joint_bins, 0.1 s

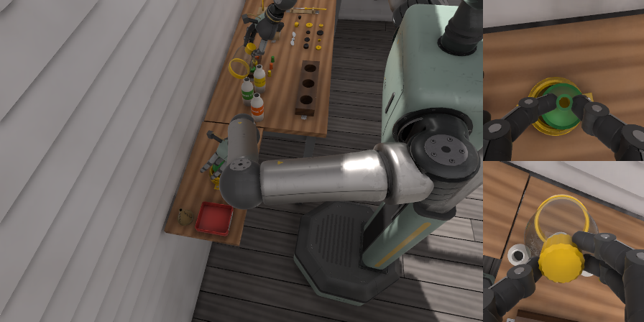R joints 128 63 -126 122 -65 -12 -153, 562 -332 333, 49 -3 -87, 40 -88 26, 29, tips 0 -25 144, 23 17 146, 0 22 146, -23 80 145. L joints 87 20 -116 97 -46 -38 -120, 616 37 127, 57 -10 -82, -17 -98 0, 10, tips 0 15 144, 23 -77 145, 0 -12 146, -23 -77 145. Torso joints 839. Base. Camera 301 589 1044, 20 -50 -84, -96 -26 -8

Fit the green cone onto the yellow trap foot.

128 128 128 128 128 128 128 30 128 128 128 128 128 128 128 128 128 128 128 128 128 128 128 128 126 129 129 0 128 128 128 128 128 128 128 128 128 128 128 128 128 128 128 128
